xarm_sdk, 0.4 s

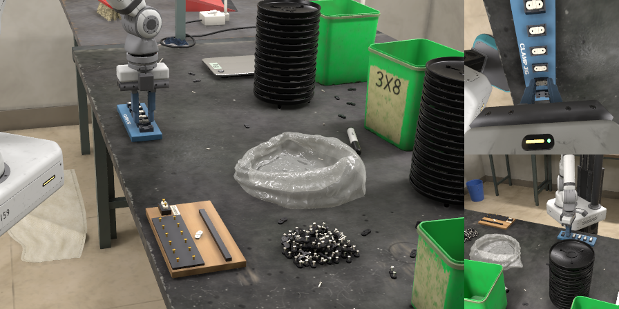R 285 345 799, 0 -1 -100, 80 59 -1, 23. Camera 919 -1003 1385, -27 87 -42, 95 31 3
arm.set_servo_cartesian([284.8, 344.8, 799.1, -179.6, 0.2, 126.4])
arm.set_gripper_position(180)

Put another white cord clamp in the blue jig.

arm.set_servo_cartesian([284.8, 344.8, 797.9, -179.6, 0.2, 126.4])
arm.set_gripper_position(296)
